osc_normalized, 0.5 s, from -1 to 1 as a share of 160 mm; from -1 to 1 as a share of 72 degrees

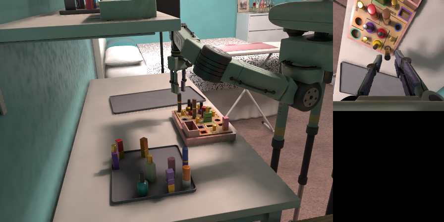R 453 -425 953, 0 0 -100, 99 11 0, 33. Base. Camera 1073 562 1344, -45 -80 -39, -86 50 -4

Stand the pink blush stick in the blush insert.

[0.404, 0.554, -0.036, 0.002, -0.001, 0.097, 0.45, 0.000, 0.000, 0.000]
